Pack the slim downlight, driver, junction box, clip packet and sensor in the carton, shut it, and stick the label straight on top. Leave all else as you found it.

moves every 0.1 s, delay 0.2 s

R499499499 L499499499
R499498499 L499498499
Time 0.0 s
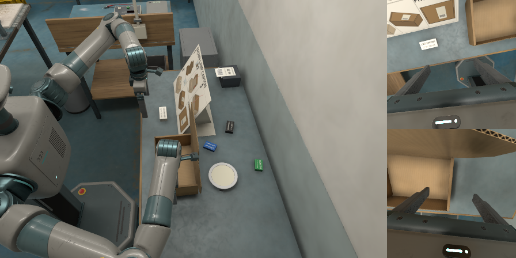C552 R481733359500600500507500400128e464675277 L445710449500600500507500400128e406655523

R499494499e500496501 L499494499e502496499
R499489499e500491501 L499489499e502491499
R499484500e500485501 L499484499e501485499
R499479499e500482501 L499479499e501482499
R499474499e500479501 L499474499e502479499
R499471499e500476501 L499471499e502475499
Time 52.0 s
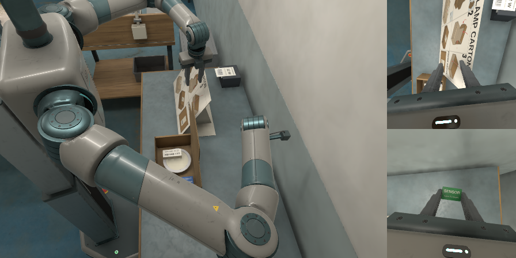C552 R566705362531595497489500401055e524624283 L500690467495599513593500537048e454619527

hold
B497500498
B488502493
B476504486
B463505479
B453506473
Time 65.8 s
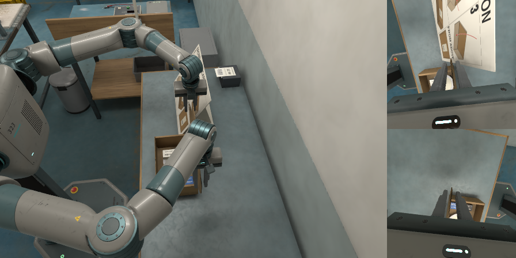C552 R508708350502599486401500487021e458638289 L496708442498599513599500513025e433642489

L499499500500500500497
R499499500500500500497 L499499500
L499499500500500500497
R499498500500500500497
L499499500500500500497
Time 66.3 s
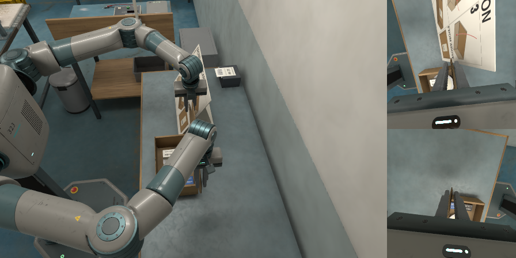C552 R508708350502599486401500487015e458638289 L496708442498599513599500513016e433642489

R499499500500500499497
L499499500500500499497
R498499500500500500497
L498499500500500500497
hold
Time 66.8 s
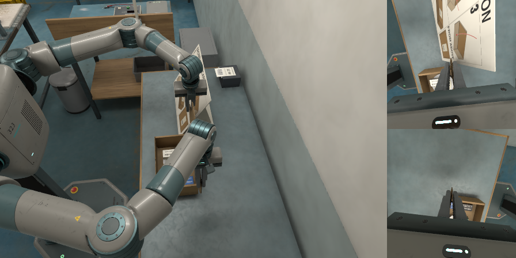C552 R508708350502599486401500487003e458638289 L496708442498599513599500513010e433642489

L498499499500500500497
hold
hold
R498499500500502500500 L498499499500499500500
R495499500500508500500 L495499499500492500500
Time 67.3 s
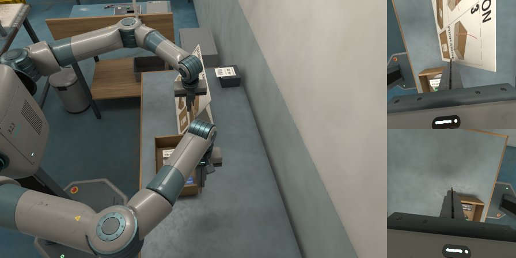C552 R508708350502599486401500487003e458638289 L496708442498599513599500513002e433642489

R490499500500516500500 L490499498500484500507
R487499500500521500500 L487499497500478500500
R485499501500524500500 L486499495500476500500
R485499502500525500500 L486499494500476500500
R485499503500525500500 L487499493500476500500
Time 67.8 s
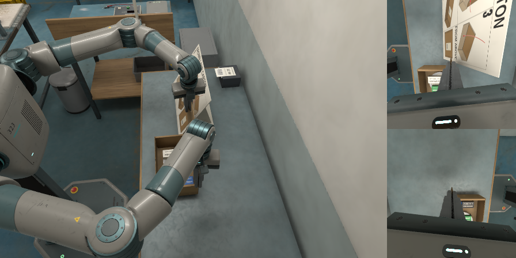C552 R505708350499599486400500506003e458638288 L493708441496599513595500531002e432643490

R486499504500525500500 L487499492500476501500
R486499505500525500500 L488499492500475501500
R486499506500525500500 L488499491500475501500
R487499507500524500500 L488499490500475500500
R487499508501524500500e501499503 L489499489500476500500
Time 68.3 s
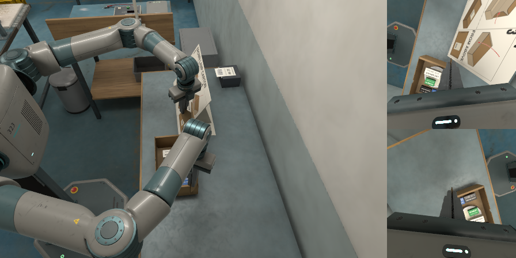C552 R500708351495599487408501538003e458639287 L489708439492599511580500560002e432643491

R488499509501524500500 L490499488500476500500e503500495
R488499509500525500500 L491498488500476501500e502499496
R489499510500525500500 L492498487500476501500
R490499511500525500500 L493499487500476501500
R490499511501524500500 L493499486500476500500
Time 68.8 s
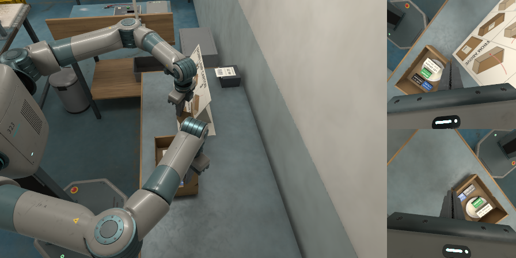C552 R494708354491599490430501571003e458638287 L484708434488599507550500586002e432644490

R490500512501524498500 L492500486500476498500
R489501511502523496500 L491501486499477496500
R487503511502522493500 L489503486499478493500
R485505510503520491500 L488505486499479491500
R483507509504519488500 L486507487499481487500
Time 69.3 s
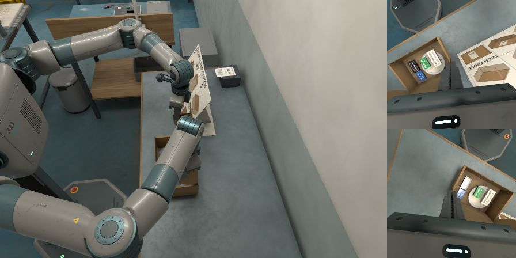C552 R490709359491599495460501592003e458638287 L481709429490599503517499599002e432644490

R482510508504517485500 L484509488499483485500
R481513507505514483500 L483512489499486482500
R481515506505512481500 L483515490499488481500
R481518503505508480500 L482517492499492480500
R482519501504504480500 L483519494500496480500e492513511
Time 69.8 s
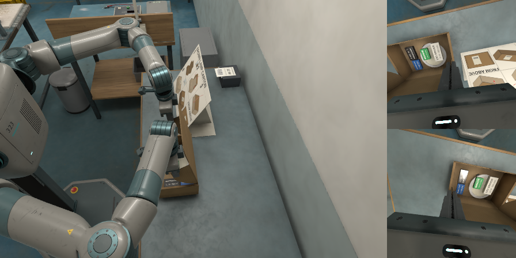C552 R484712362509600500483501599003e456639281 L476712424509600502492499600002e428646497

R484521500504501479500 L484521496501499479500
R485522499503500479500e499522497 L485522497502500479500e496512505
R487522499502500479500 L486522498502501480500e496526501
R489520500502500481500 L488520498502501482500e497529499
R492515500502499487500 L491515498501501487500
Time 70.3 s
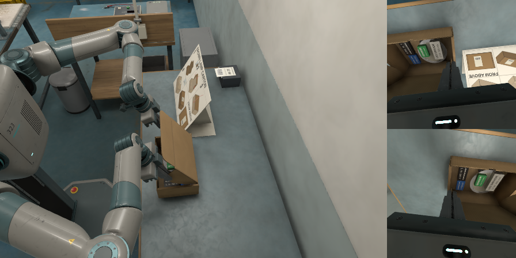C552 R477721362543590506491498600003e454646276 L470722422543590505484502599003e424652501

hold
R498502500
hold
hold
R499500501500500500512
R496498500
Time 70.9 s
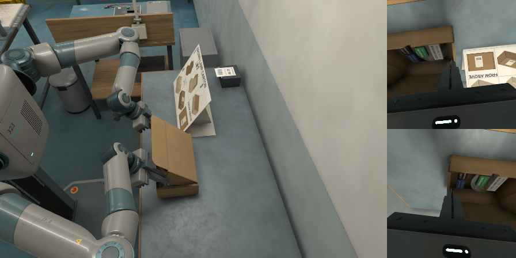C552 R475726362556582508490497599003e454653276 L467726422556583506484503599002e423660501

R482494498499499500500
R468490493499498501500e499497499
R471490485503498506500e489494475
R482492479510499512503e475491449
R493495479518500518500e461492429
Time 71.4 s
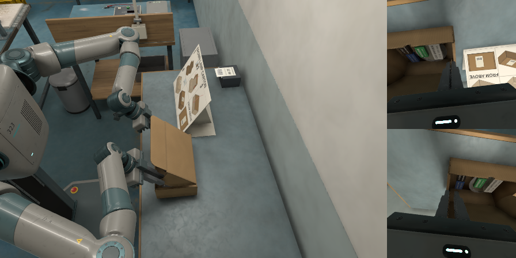C552 R468724361555583509489497599015e454653276 L467726421556583506485503599002e423660501

R496494484524500523500
R497491488528500525500
R498489491529500526503
R498487492530501526500
R500485493530501526500
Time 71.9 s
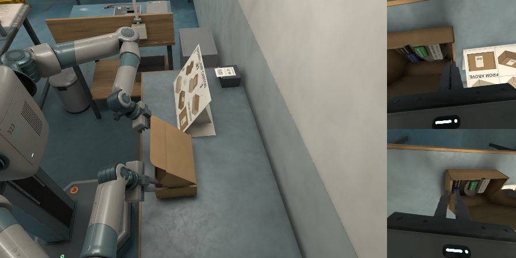C552 R465722354529590534494466594021e440650251 L467726421556583506485503599002e423661501

R502483493530501526500e466519472
R503482494530501526503e473527481
R504481495530501526500e480529488
R504480496530501526500
R505477498530500526500
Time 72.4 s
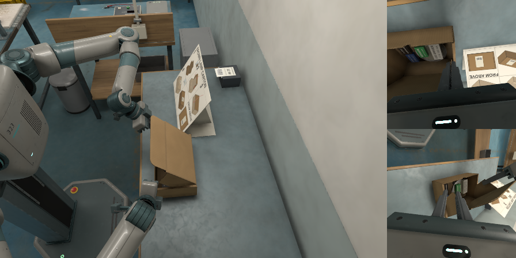C552 R465716351496572569516432572024e423656234 L467726421556583506485503599002e423660501

R506475499530500526504
R507474502530500526500
R507474505529500526500
R506475508529500526500
R505476512529500526500
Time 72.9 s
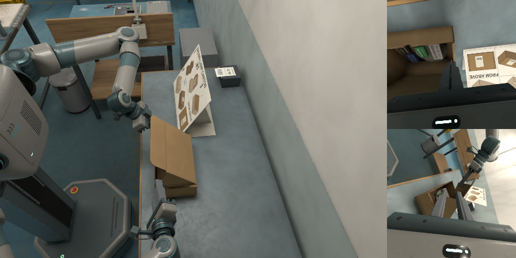C552 R468707350476531592546420539028e419669234 L467726421556583506485503599002e423660501

R504479517525500522500
R503482524520500518503
R499488531512500511500
R496494535
R495497530
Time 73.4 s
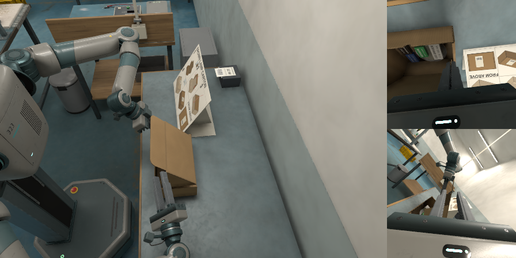C552 R471698356473488596572431511031e422684242 L467726421556583506485503599002e423660501

R496498522500500500469
R498499512500500500500
hold
R499499503
hold
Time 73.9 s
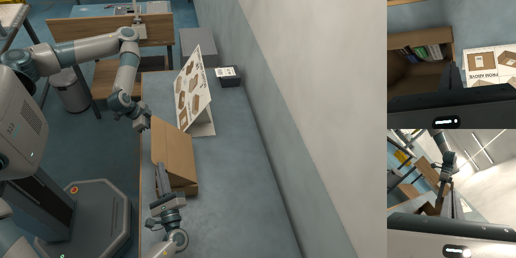C552 R469697366474484595574433509002e425688247 L467726422556583506485503599002e423660501

hold
R499499501 L499500500500500500513
L496498499
L481494498501501500500
R498499500 L467490500501502500500
L466488518502505502500e485489521
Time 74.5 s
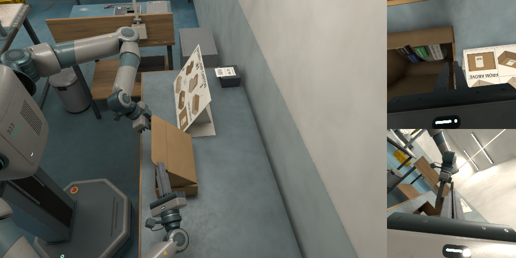C552 R470697366474484595574433509002e425689247 L467726421556583506485503599015e423660501

R497500501500500498500 L478486538502509504500e465478544
R494504501501500490500 L492477542504517507500e457464551
R490508502502500480500 L501468531505525510503e460455544
R488511502502500473500 L507459513506532512500
R488513500503500470500 L510457501506534513510
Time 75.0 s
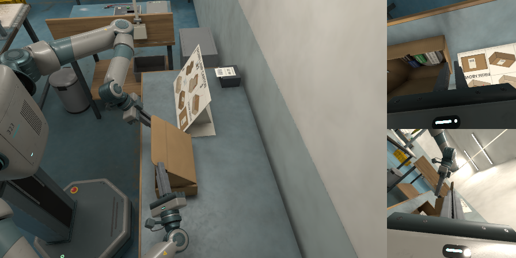C552 R469697366474484595573432509002e425689247 L457722428554584504492500600015e415654512

R489514500503500469500 L512460490506535513500
R490515499503500469500 L513466482506535513517
R492514500503500468500 L514475472506535513500
R493515500503500468500e499505501 L515484464507535513522
R494516500504500469500e499505501 L517493455507536513500
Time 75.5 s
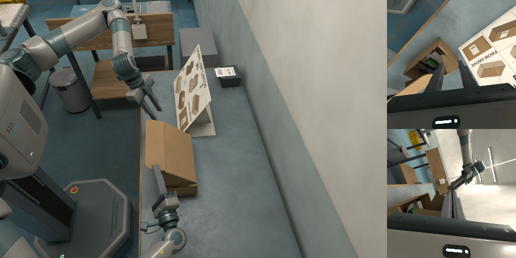C552 R465702366469491595542409505002e423691247 L461706432536593491539494592040e409636517

R495515499504500469500 L518498450507536513523
R496515499504500469500 L518501447507535513500
R497515500503500469500 L518503447506534513514e545501429
R498515500503500469500 L516504453506531511500e538502432
R499515500504501469500 L513506460505527510512e530504438
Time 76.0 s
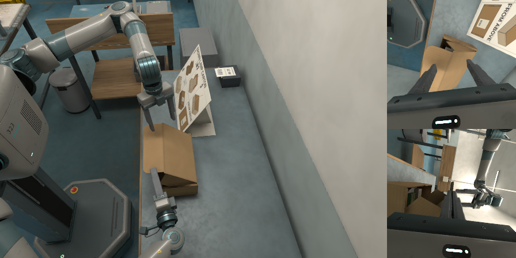C552 R462710366467501594493400499002e421694247 L469701412508599488584500555089e427631496

R500514501504501469500 L510513467504523508500
R501514501504501469500 L507523472503519506500
R503513501504500469500 L502536481502512504500
R503513501504500469500 L497543490501506501500
R504512501504500469500 L496533497500502500500
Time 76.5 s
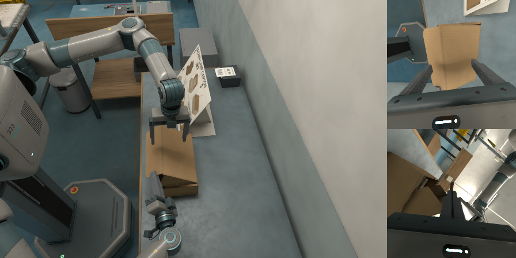C552 R462717366470511595449414494002e419697247 L476706395488599496598512518115e440634471

R505510502504501471500
R503507501503501480500 L498504501
R501503501502501489500
hold
hold
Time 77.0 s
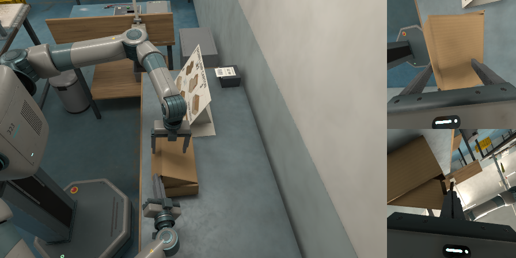C552 R464722366475518595419443490002e416700247 L475718392487599498598514513115e442641467

hold
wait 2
L498510502500501499500
R499499501500500500500 L497521503501502498500
L496524503
R499499501500500500511 L496517502
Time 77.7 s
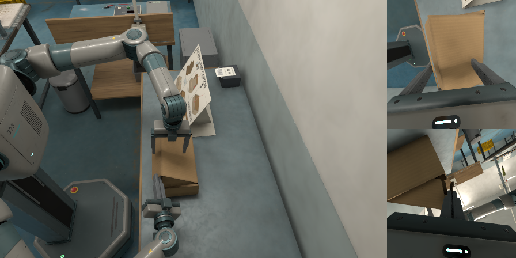C552 R464722366476518595417445490002e416700247 L475718392487599498598513513115e442641467

R498499501 L498509501500500499500
R498498498
R501495483
R508491468
R525491463496501502500
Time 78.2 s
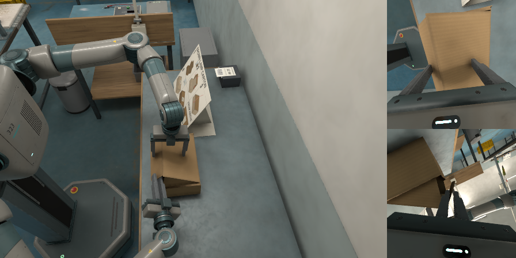C552 R464722366476518595417445490013e416700247 L474725392488599499599512511115e442645467

R541494471491502504496
R555499491486503507500
R560504509482504509500e549478533
R559509525480505510500e554478543
R555512535479506511500e554477550
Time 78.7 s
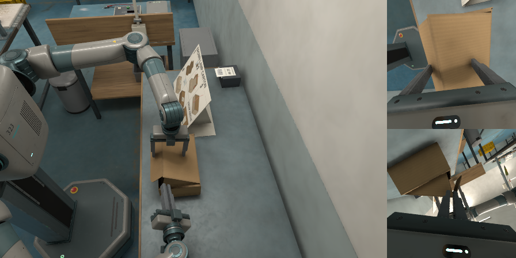C552 R476720354477525594419441496009e420694246 L474725392489599499599511511115e442645468

R549515542479506511500
R545518546479506510503
R538522550479506510503
R532526553479506510489
R524530554479506510500
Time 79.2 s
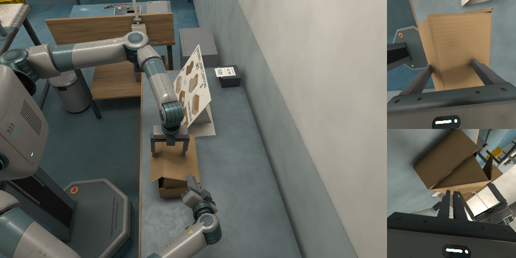C552 R500726368477547585430431520011e442685268 L474725392489599499599511511115e442645467

R518532552480505509500
R510530546484504506500
R503526538489503504500
R495519525
R489512514497502500500
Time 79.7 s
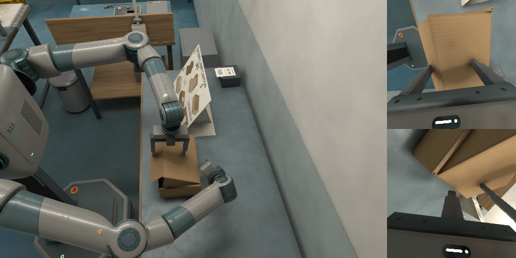C552 R511738390474566571443431544000e455680299 L474725392489599499599511511115e442645467

R486506506
R487502502
R489501501
hold
hold
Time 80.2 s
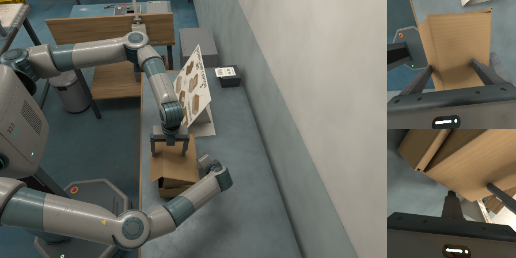C552 R508743396476570568445433549000e455681302 L474725392489599499599511511115e442645468

hold
L508500502500500504500
L516501503499500508500
L517504503499500507500
L513506502
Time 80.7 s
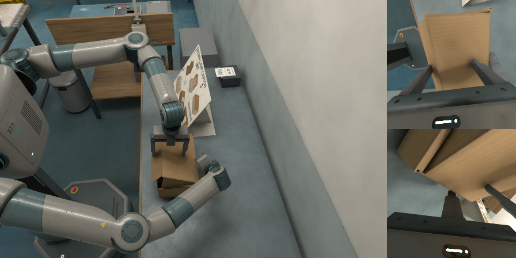C552 R507743396476569568445433549000e455681301 L475726393487599499599513511115e442645467

L507508501500500497500
L502509501501500492500
L499510501501500489500
L497510500501500487500
L495511500501500486500
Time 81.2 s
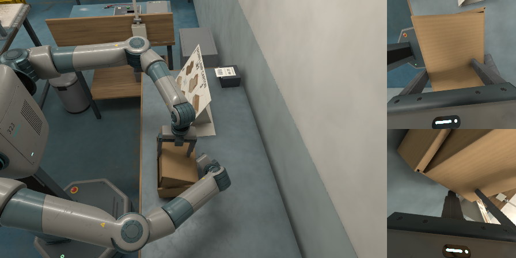C552 R507743396476569568445433549000e455681301 L479728393483599498598517511115e443648464

L494510500501500486500
L492508500501500490500
L491507500500500496506
L491506499
L493507500500500501507
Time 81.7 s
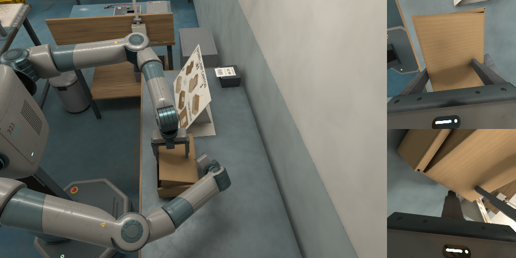C552 R507743396476569568445433549000e455681301 L478732393500600500599500512116e442647469

L493508500500501503500
L494507500500501505500
hold
L496504500
hold
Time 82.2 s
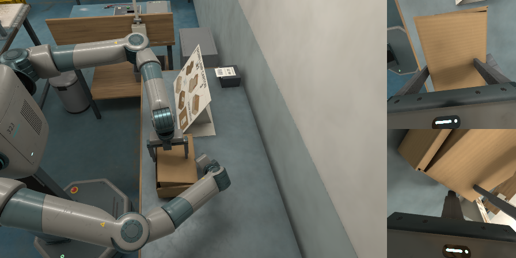C552 R507744396476569568445433549000e455681301 L476734393503600500599497511128e442648469

hold
hold
R503494496 L496487500500500499500
R508488490 L495471501500500497500
R510477476498497497500 L497455501
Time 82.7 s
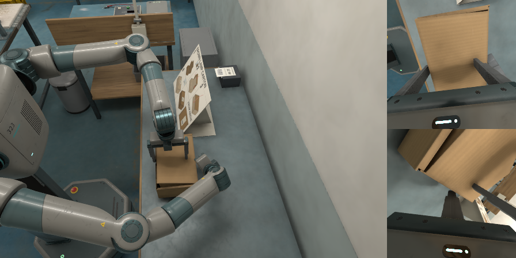C552 R506744396475569568445433549000e455681301 L475734393501600500599499511128e442648469

R506470462496492494500 L501451501e499469500
R500467449493487491500 L514463502e500479497
R494470441490484490500 L526479502e502491492
R489473437489482489500 L528502502e504507489
R485477436488481488500 L521519503e504515490
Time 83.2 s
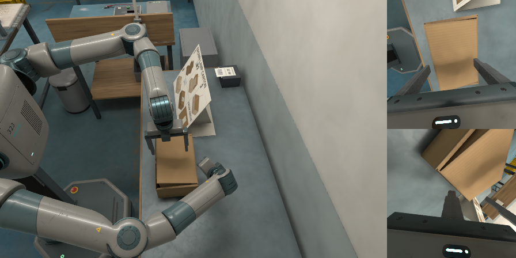C552 R509735385475573563438438547000e456675295 L476719393504600500599496511128e441638471

R481479436488481488500 L509527502
R478482435488481488500 L500525501
R477484435489481488500 L496521500
R476485435489481488500 L495519500
R475488435488481489500e480477459 L496513500
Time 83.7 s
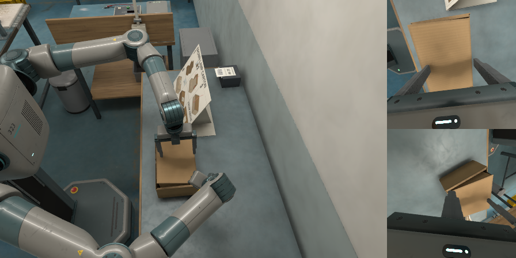C552 R503725355476588541415461535000e453662276 L484726394503600500599497511128e442643468

R476489435488481489500e478479460
R476490435488481489500
R475491435488481488500
R475491436488481488500
R475492437488482488500
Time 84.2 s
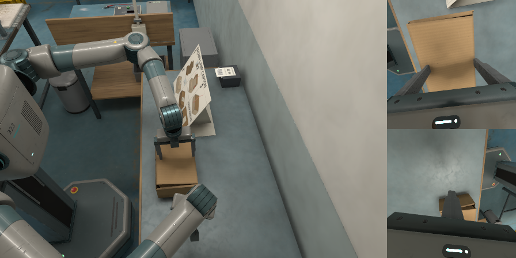C552 R494720326485597520403482514000e443653256 L483730394503600500599497511128e442646468

R477491441489483489500
R480492448490485491500
R486494465493490494500
hold
R497498496499498500500
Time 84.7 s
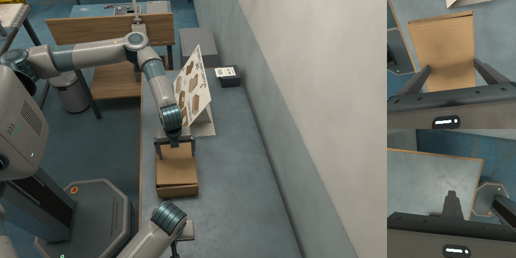C552 R484717301499600502400499490000e428649238 L483730394503600501599497511128e442646468

hold
R499499501
hold
L499501501
L499503501
L499506501500499498500
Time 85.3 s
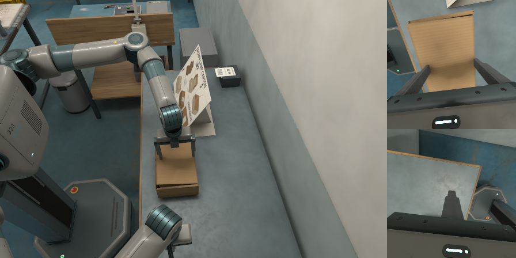C552 R483717298500600500401500487000e425648236 L483730394503600500599497511128e442646468

L499507501
L499507501
L499507501
L499507501
L499507501
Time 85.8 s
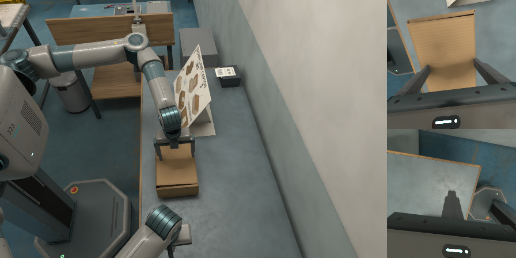C552 R483717298500600500401500487000e425648236 L483733394504600500599496512128e442647468

L499507501
L499507501
L499507501
L499507501
L499506501
